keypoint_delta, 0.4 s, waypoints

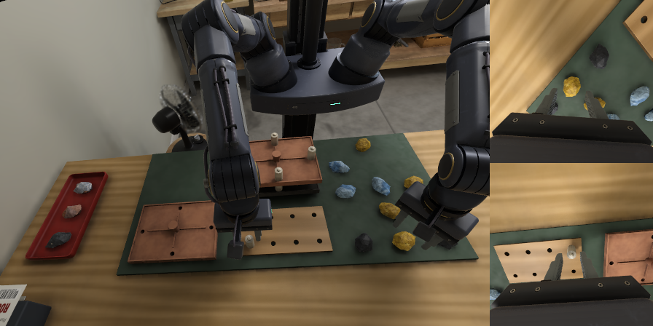R -52 540 231, 0 100 0, -100 0 -1, 33. L 307 549 225, 0 100 0, -61 0 80, 55. Base. Camera 615, -9 77 64, 99 11 0

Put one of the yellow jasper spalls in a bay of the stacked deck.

R500533500467500502533500502 L500501500500499499500499499 B500500500
